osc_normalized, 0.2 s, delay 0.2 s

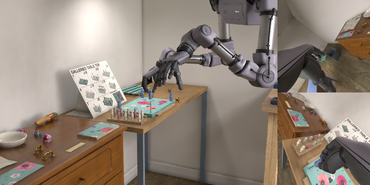R 386 -330 153, 0 0 -100, 99 -17 0, 14, tips 15 31 124, 21 59 125, 5 60 126, -12 43 56, -28 40 51. L 465 288 316, 12 34 -93, -88 -40 -26, 96, tips 15 12 123, 26 -105 124, 5 -106 125, -16 -106 122, -40 -102 103. Base. Camera 866 1571 604, -21 -95 -23, -98 22 -1

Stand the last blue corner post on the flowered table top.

[-0.005, 0.004, -0.024, -0.023, -0.009, 0.000, 1.00, 0.000, 0.000, 0.000, 0.000, 0.000, 0.000, 0.000, 0.000, 0.000, 0.000, 0.000, 0.000, 0.000, 0.000, 0.000, 0.000, 0.000, 0.000, 0.000, 0.000, 0.000, -1.00, 0.000, 0.000, 0.000, 0.000, 0.000, 0.000, 0.000, 0.000, 0.000, 0.000, 0.000, 0.000, 0.000, 0.000, 0.000, 0.000, 0.000, 0.000]
